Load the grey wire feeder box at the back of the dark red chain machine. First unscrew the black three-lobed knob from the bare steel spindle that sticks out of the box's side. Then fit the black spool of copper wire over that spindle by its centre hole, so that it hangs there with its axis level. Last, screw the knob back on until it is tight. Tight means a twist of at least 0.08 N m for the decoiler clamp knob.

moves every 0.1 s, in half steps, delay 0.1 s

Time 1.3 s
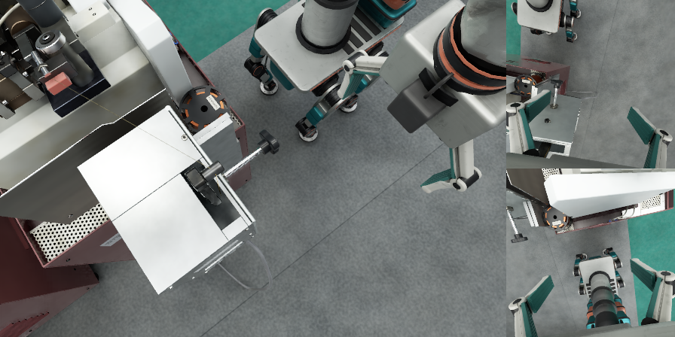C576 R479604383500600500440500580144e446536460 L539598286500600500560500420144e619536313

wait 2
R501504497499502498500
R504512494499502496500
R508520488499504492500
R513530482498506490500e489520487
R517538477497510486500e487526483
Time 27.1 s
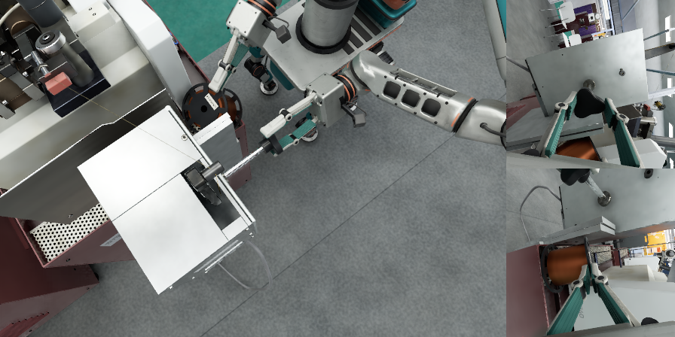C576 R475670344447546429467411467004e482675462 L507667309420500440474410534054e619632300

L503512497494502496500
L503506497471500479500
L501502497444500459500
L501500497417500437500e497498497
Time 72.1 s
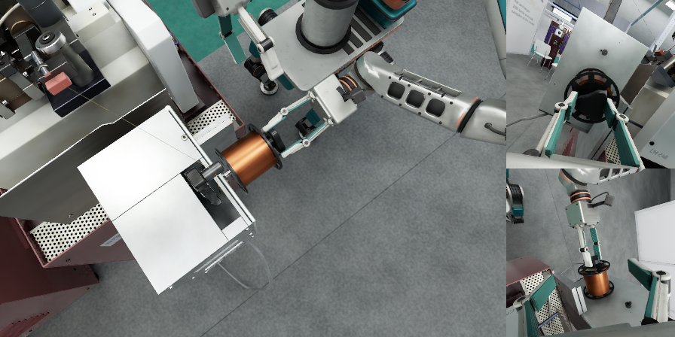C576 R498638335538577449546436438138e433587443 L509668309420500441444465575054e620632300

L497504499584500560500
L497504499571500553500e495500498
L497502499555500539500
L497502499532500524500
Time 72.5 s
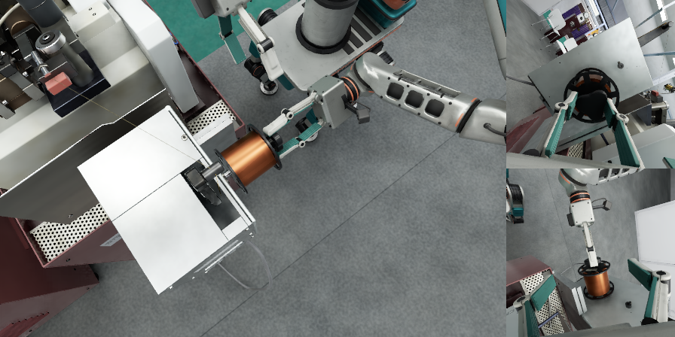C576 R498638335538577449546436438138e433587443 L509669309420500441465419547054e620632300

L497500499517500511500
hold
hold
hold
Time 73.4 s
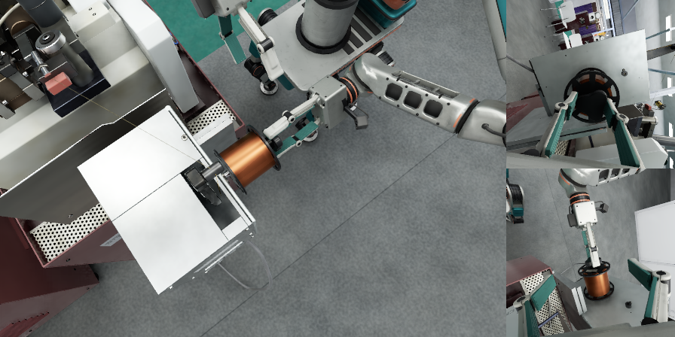C576 R498638335538577449546436438138e433587443 L508669309420500440474410535054e619632300

L494500496495500498500
L494500496473500478500
L493498494443500457500
L495496493414500436500
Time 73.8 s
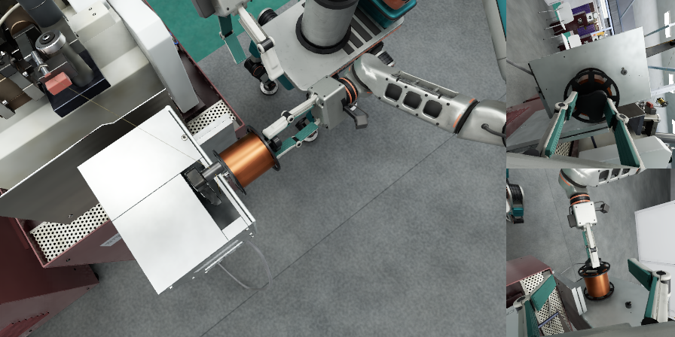C576 R498638335538577449546436438138e433587443 L508669309420500440469414541054e619632300

L496496495397500423500e497494497
L496496495388500416500
L494496496384500413500
L495496498382500414500
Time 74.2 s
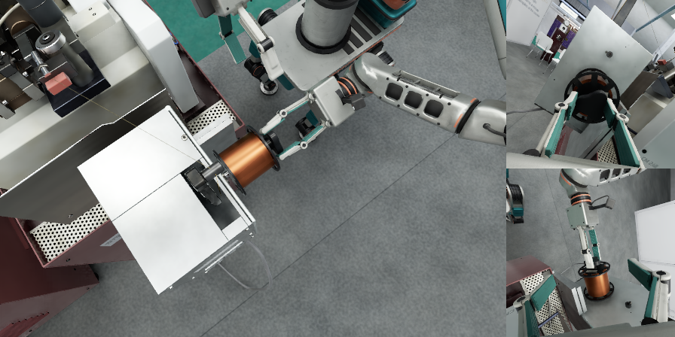C576 R498638335538577448546436439138e433587443 L508668308420500440443469576054e619631300

L495496498382500412500e497498497
L496498500382500412500
L496498500382502412500
L496498500382502412500
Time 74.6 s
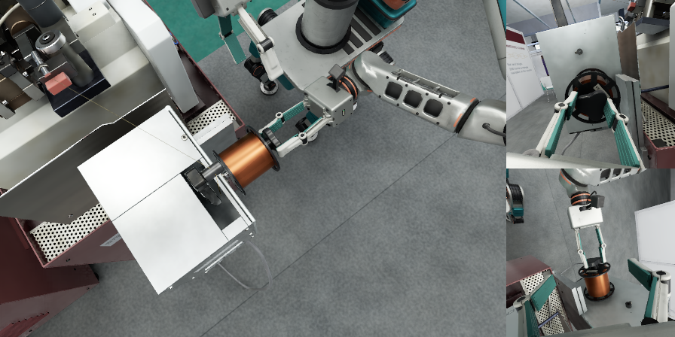C576 R498638335538577449546436438138e433587443 L508668309420500440448550569054e619631300

L496500500382502414500e496500500
L496500500382502414500
L496502501382502412500
L498502501382500412500e492498496
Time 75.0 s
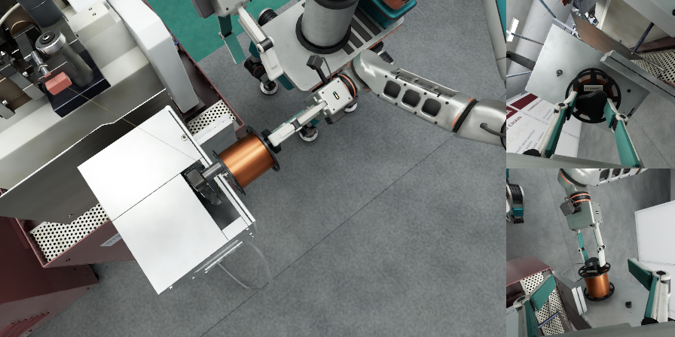C576 R498638335539577449546436438138e433587443 L507667310420500440487598517054e618632300

L498504501382500412500
L498504501382500412500
R500500500 L500504500382500412500
L500504500382502412500
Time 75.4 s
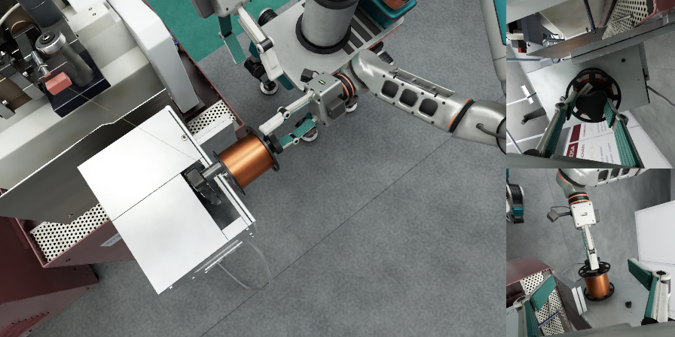C576 R498638335539577449546436438138e433587443 L506668310420500440535581453054e617633300

L501504497382502414500e500498500
L501504497382502414500
L503504497382502414500
L503502497382502412500e501494497
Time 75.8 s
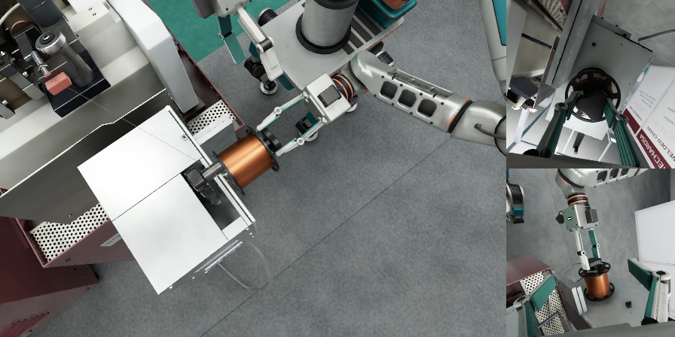C576 R498638335539577449546436438138e433587443 L506669310420500440560511420054e617633300

L505502496384502413500
L506502498391502419500
L506500498406502431500
L504500499438502453500
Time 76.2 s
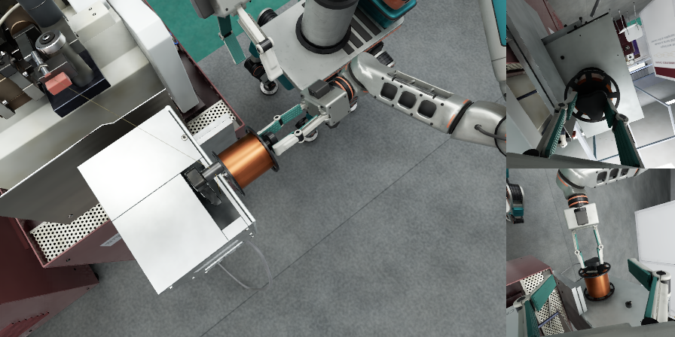C576 R498638335539577449546436438138e433587443 L506670309420500440546435439054e617633300

L503498501468502476500
hold
hold
hold
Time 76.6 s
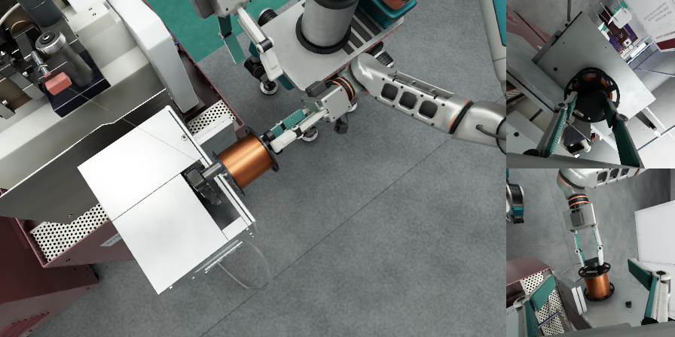C576 R498638335539577449546436438138e433587443 L507670309420500440534418454054e617633300

hold
L503498501500500500530
L500496500
L501494497
L503492497505500502500
L503496497529500519500e500488496
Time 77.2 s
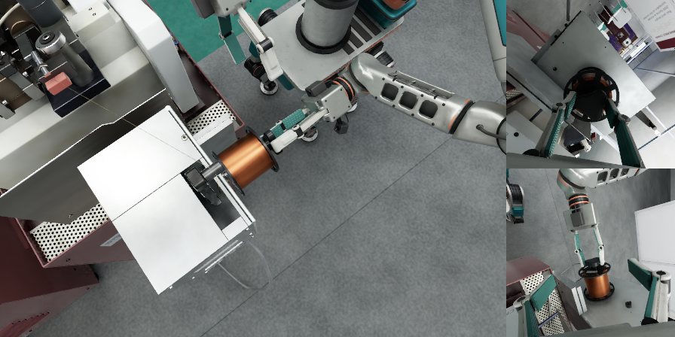C576 R498638335538577449546436438138e433587443 L507669309420500440534418455070e618633300

L499498498556500541500
L500500500586500564500
L500502500603500577500
L500500500612500584500e500500500
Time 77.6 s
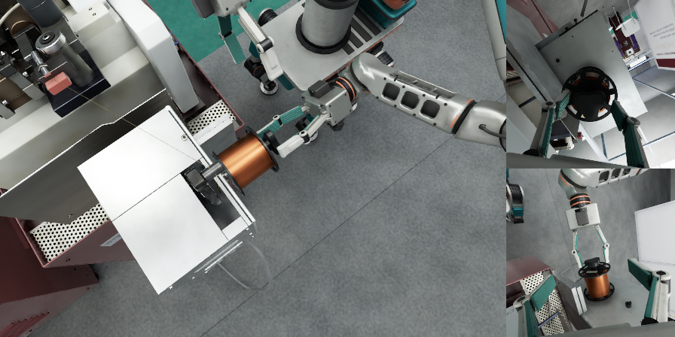C576 R498638335539577449546436438138e433587443 L507669309420500440548440436085e618632299

L500500500615500585500
L500500500616500587500
L500500500616500587500e499498498
L500500500616500587500
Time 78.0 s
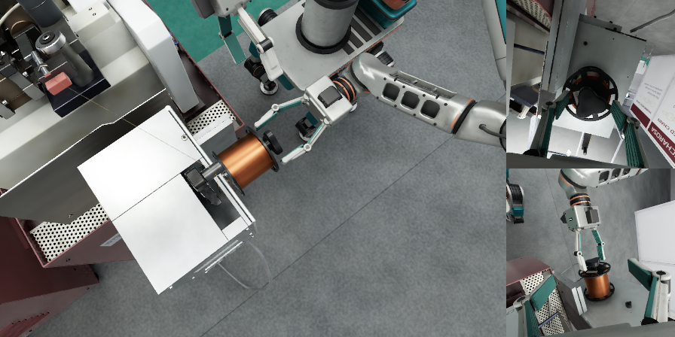C576 R498638335539577449546436438138e433587443 L507669309420500440559517421085e618632300

L500498500616500587500
L500500500615500585500
L500500500618500586500e499498498
L500500500618500586500
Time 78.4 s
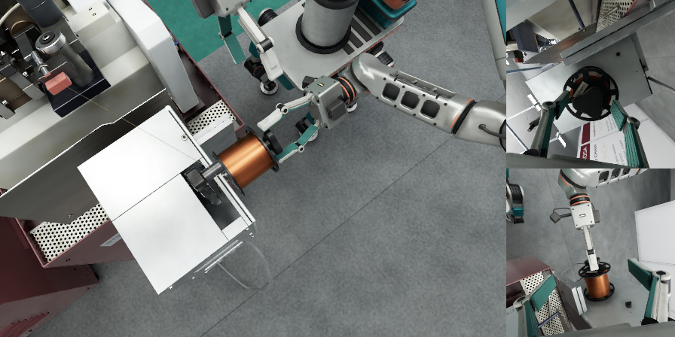C576 R498638335538577449546436438138e433587443 L507669309420500440532584457085e618632300

L500500500616500587500
L500500500616500587500
L500500500616500587500e500500500
L500500500616500587500
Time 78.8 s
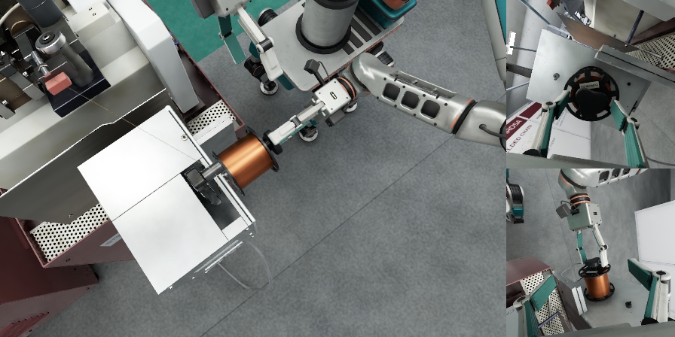C576 R498638335539577449546436438138e433587443 L507669309420500440484596521085e618632300

L500500500616500587500
L500500500618500586500
L500500500618500586500e499498498
L500500500617500585500
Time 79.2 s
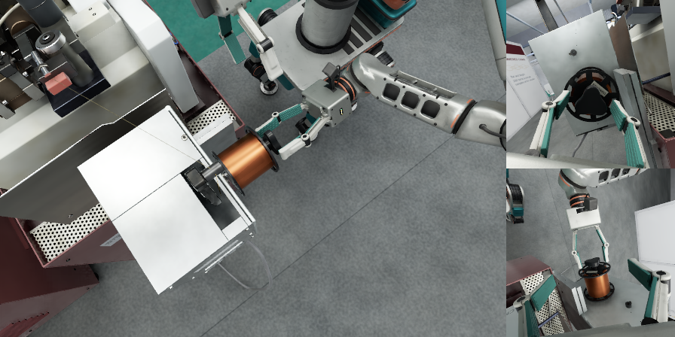C576 R498638335538577449546436438138e433587443 L507669309420500440446545572085e618632300

L500500500615500585500
L500500500616500587500
L500500500615500585500e497500499
L499496503607500580500
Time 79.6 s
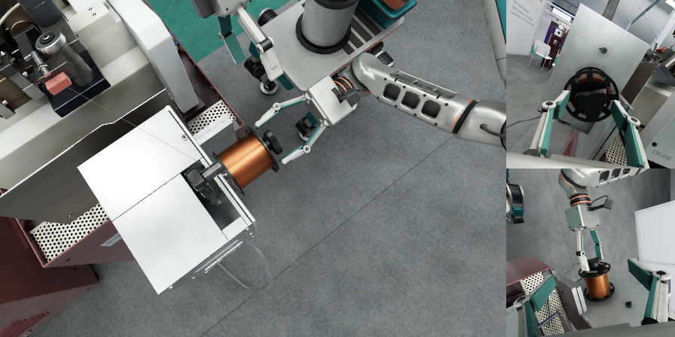C576 R498638335539577449546436438138e433587443 L507669309420500441445464575085e619632300

L497492503594500569500
L499492503564500546500
hold
L500498500
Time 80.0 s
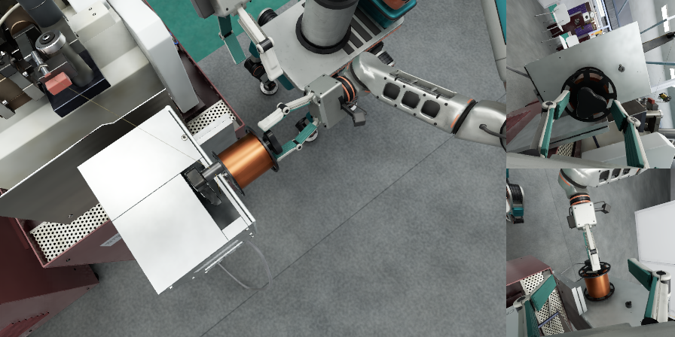C576 R498638335538577449546436438138e433587443 L506668309420500441471412539085e618632300

hold
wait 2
L500500500500500500460
L500500500500500500460
L500500500500500500460
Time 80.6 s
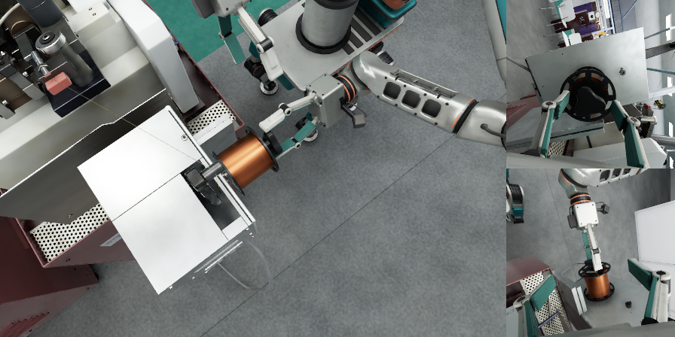C576 R498638335538577449546436438138e433587443 L506668309419500441474410535085e619632300

hold
L500500500500500500460
L502502499500498500490
L500502500500498500490
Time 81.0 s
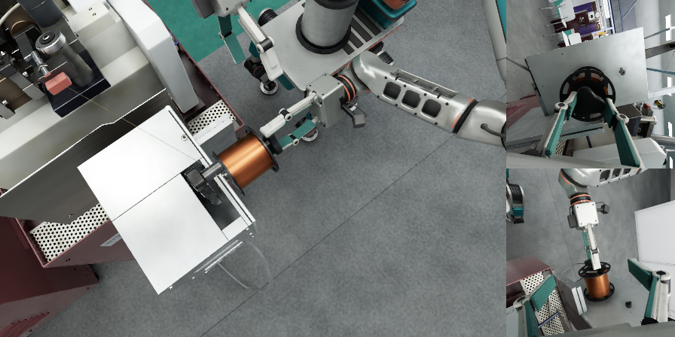C576 R498638335538577449546436438138e433587443 L506668309419500441474410535055e619632300

L502502499500500500490
hold
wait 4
L500502500473500478500
L498504501442500458500
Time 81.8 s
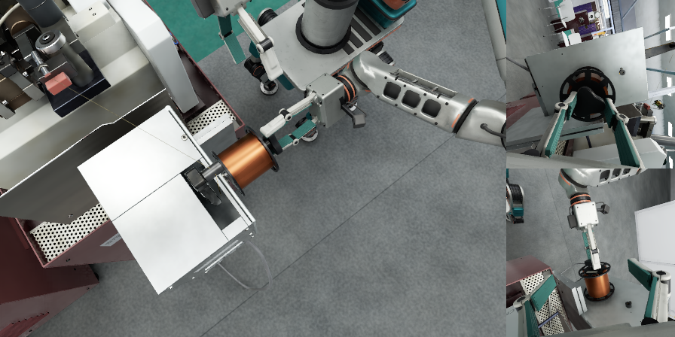C576 R498638335539577449546436438138e433587443 L506668309419500441475410535054e619632300

L498506501412500435500e492502501
L498506501397500423500
L498508501386500417500
L500508500382500414500
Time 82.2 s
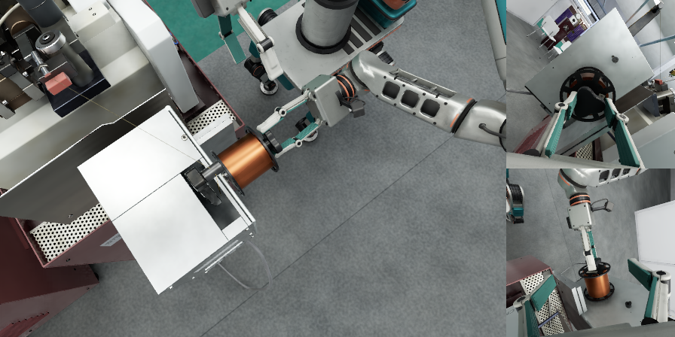C576 R498638335538577448546436439138e433587443 L506668310420500441451442566054e618632300

L499510498382500412500e496502500
L501510497382500412500e495500498
L502510495382500412500e495498498
L502510495382500414500
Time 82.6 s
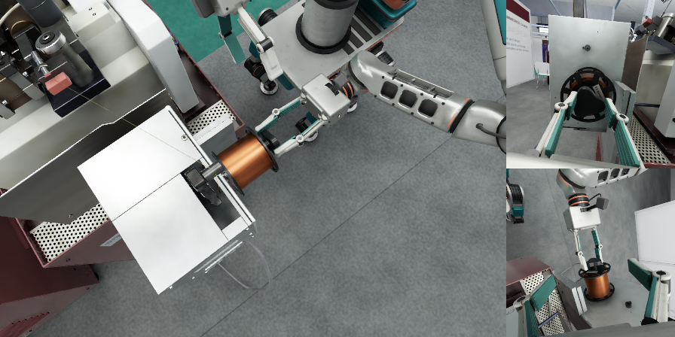C576 R498638335538577448546436439138e433587443 L506669310420500440442523578054e617633300

L504508492382500414500
L505508492382502412500
L505506492382500412500e503494497
L505504490382500412500
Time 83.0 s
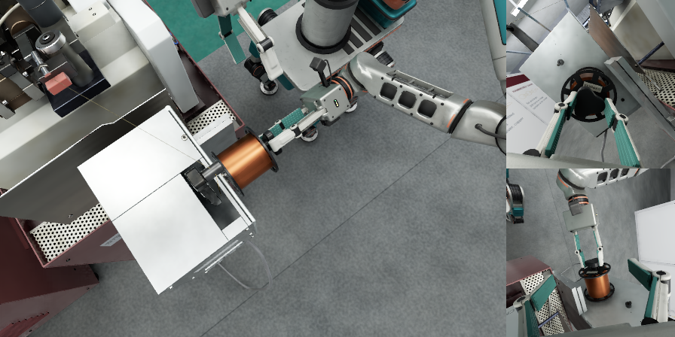C576 R498638335539577448546436439138e433587443 L506670309420500440471588539054e617633300

L505504490382500412500
L505502490382500412500
L505500490382500412500
L505498492384500413500e504488494
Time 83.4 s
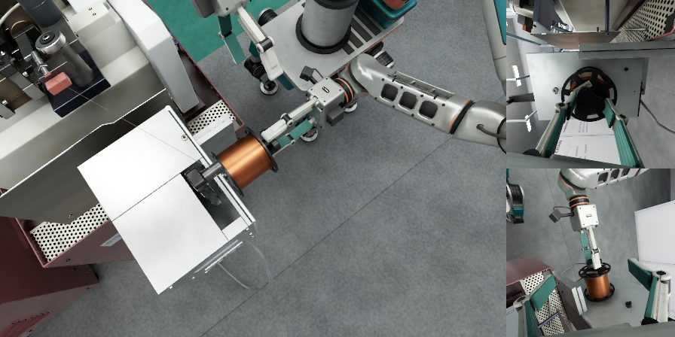C576 R498638335539577448546436439138e433587443 L506670308420500440520594473054e617633300

L505498492391502419500
L504496492403502427500
L504498494421502442500
L502498495439502457500
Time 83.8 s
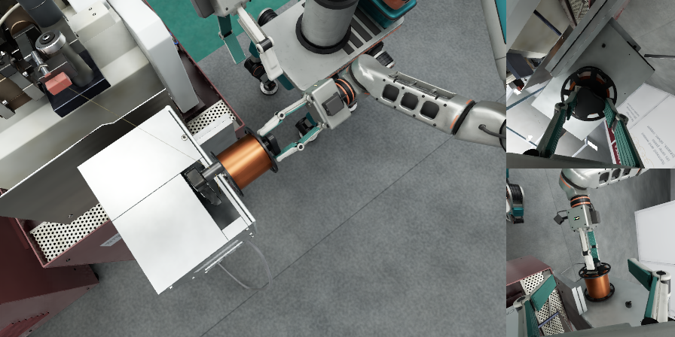C576 R498638335539577448546436439138e433587443 L507669308420500440554542427054e618632299

L502498495456500467500
L502498495468502476500
L503500497479502484500
L503500497
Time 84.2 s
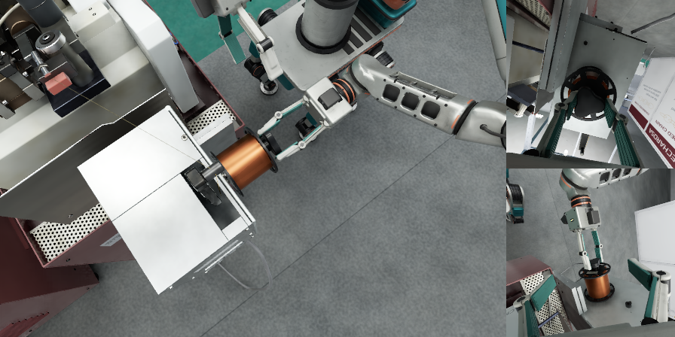C576 R498638335539577449546436439138e433587443 L507669308420500440560507420054e618631299

hold
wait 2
L501500497497500499535
L500500500503500501500
L499500503503500503500
